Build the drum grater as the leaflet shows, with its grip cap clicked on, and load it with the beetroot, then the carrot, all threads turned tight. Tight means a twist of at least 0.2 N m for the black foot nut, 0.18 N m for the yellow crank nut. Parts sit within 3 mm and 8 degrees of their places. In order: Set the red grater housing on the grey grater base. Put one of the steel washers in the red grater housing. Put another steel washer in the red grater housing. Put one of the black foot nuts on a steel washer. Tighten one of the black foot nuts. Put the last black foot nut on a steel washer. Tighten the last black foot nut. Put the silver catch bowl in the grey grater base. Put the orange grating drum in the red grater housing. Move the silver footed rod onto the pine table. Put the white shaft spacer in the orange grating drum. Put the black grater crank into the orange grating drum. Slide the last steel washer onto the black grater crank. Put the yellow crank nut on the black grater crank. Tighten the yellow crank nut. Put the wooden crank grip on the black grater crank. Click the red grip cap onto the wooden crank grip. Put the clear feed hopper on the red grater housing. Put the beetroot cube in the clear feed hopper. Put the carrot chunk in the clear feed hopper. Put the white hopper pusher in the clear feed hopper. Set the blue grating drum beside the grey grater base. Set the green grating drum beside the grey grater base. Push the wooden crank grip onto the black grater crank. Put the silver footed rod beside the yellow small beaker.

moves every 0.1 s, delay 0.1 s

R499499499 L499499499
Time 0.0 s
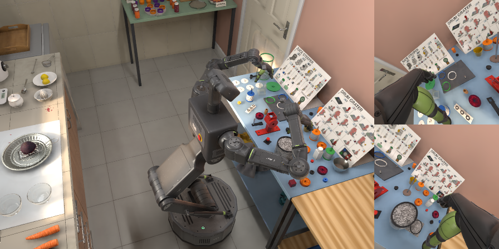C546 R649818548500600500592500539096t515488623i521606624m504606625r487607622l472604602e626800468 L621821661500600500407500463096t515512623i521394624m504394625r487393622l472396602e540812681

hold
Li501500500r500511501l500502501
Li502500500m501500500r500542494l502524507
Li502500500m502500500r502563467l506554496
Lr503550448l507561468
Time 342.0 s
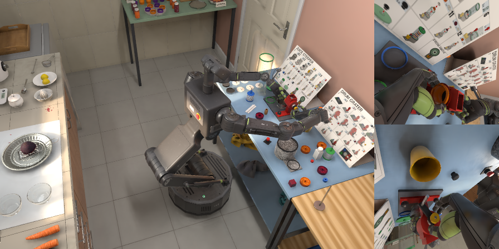C546 R680864638482510598439577480034t515522624i524572626m506571625r490541561l478540555e637835559 L671866664531502405430433476050t515486624i524421625m506421625r490457556l478458551e562857713

Rr500500504l500500504
hold
R498499500502500493500e499497491
R498500499506500481500
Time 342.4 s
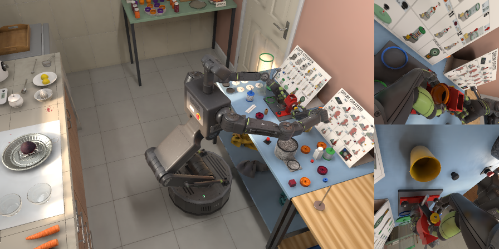C546 R680865639482510598440578481034t515522624i524572626m506571625r490540566l478539559e637834558 L671866664531502405430433476050t515486624i524421625m506421625r490457556l478458551e562857713

R498500498509500472500l501500500
R498499498510500469500
R498499499510500469500
R498500500510501470500
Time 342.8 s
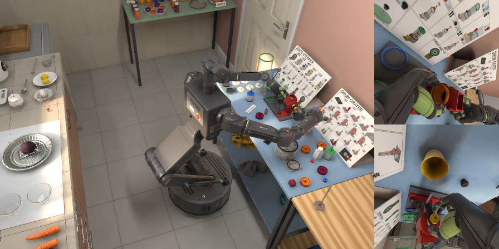C546 R680865638485503599476597493034t515522624i524571626m506571625r490540566l479539559e632836542 L671866664531502405430433476050t515486624i524421625m506421625r490457556l478458551e562857713

R499499500510501470500
R499499500509500469500
R499499500507500476500
R499499500504501489500
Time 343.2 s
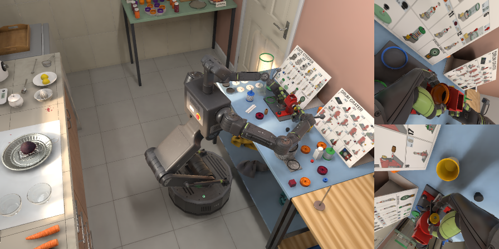C546 R680865638484496599520598507034t515522624i524571626m506571625r490540566l479539559e628839533 L671866664531502405430433476050t515486624i524421625m506421625r490457556l478458551e562857713

hold
R499499500500500500500
hold
hold
R498498501t500505500i500494500m500496500
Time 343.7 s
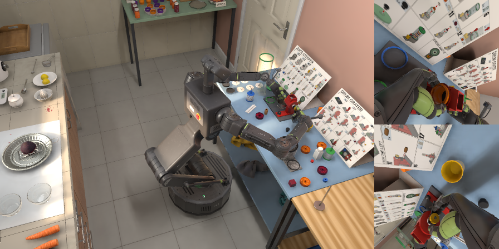C546 R680865638485494599525596510034t515522624i524571626m506571625r490540566l479539559e627839532 L671866664531502405430433476050t515486624i524421625m506421625r490457556l478458551e562857713

hold
Rt500505500i499493500m500496500
Rt500504500i499493500m500496500
Rt500504500i500493499m500496500
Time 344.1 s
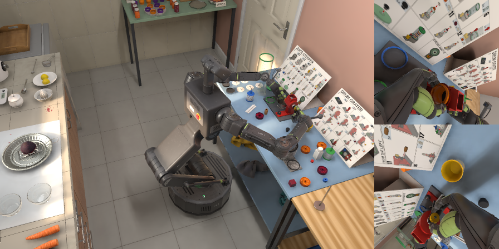C546 R680865638485494599525596510022t515528624i524564626m506566625r490540566l479539559e627839532 L671866664531502405430433476050t515486624i524421625m506421625r490457556l478458551e562857713

Rt500504500i500499499m500495500
Rt500506498i499495498m500498499
R498498501499500501500t502519493i498488496m500492496r500500498l500500498
R498498501497500510500t502524491i498485495m499489495r500500497
R499498500494500519500l501500497e509491514
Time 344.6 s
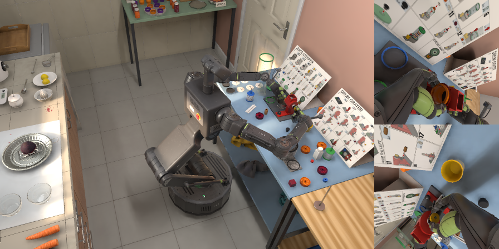C546 R680865638485495599522597508018t515530624i524562625m507564625r490540565l479539558e628839533 L671866664531502405430433476050t515486624i524421625m506421625r490457556l478458551e562857713

R499498500492500524500r500500497
R499498500492500523500i497487496r500500497l501501498
R498498500496500514500t504522492l500500498 Lt502463490i498518497
R498498500499500505500t504523492r500500497l500500498
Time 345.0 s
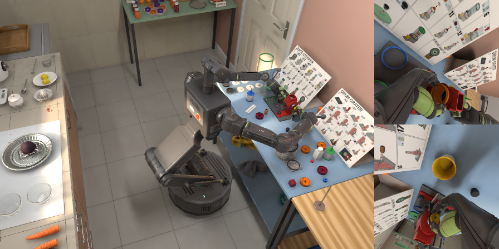C546 R680865638486501599490600498017t514531624i524561625m506564625r490540561l479540555e631836540 L671866664531502405430433476050t515486624i524421625m506421625r490457556l478458551e562857713

hold
Rt504524491i497486495m500488495r500501497l500501498
R498498500499499501500t504529488i497483494m500486494l500501498
R499498500497499510500t505532486i497482493m500485493r500501498
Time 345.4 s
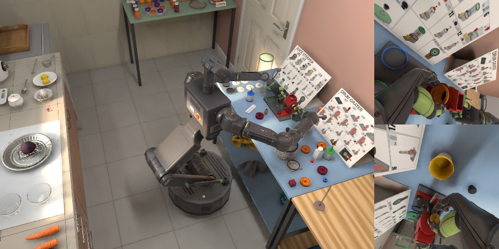C546 R680865638486501599488599497017t515531624i524562626m506564625r490541558l478540553e632836540 L671866664531502405430433476050t515486624i524421625m506421625r490457556l478458551e562857713

R499498500494500519500r500501498l500501499
R499498500492500523500t504529488i497483494m499486494l500501499
R499497500493500523500t503522492i497487495m499489496r500501499l500501499
R499498500496500514500r500502499
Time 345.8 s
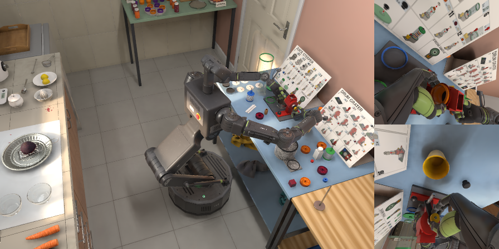C546 R680865638484506598462592488017t515531624i524561626m506564625r490542556l478541551e635835550 L671866664531502405430433476050t515486624i524421625m506421625r490457556l478458551e562857713

R498498500498500505500
hold
Rt504524491i498486495m499488495
R498498500500500501500t505529488i498483494m499486494
